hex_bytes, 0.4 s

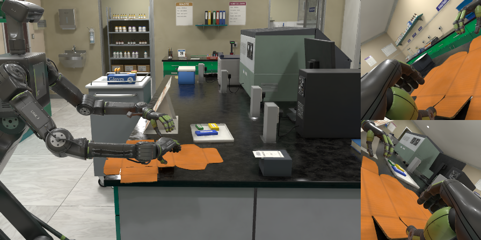R -54 534 1484, 29 78 55, 36 -62 70, 44, tips 19 21 124, 21 81 126, 4 81 125, -12 81 122, -27 83 109. L -85 534 1833, 42 78 -47, -52 63 58, 47, tips 20 -19 124, 21 -81 126, 4 -80 125, -12 -81 122, -27 -83 109. Base. Camera 600, 0 25 97, 100 1 0

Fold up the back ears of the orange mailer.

7E37278F280080080076A7E67D08078008008008008008008008008008008008007F98C78EB8008008007517D98277FF800800800800800800800800800800800800800800800
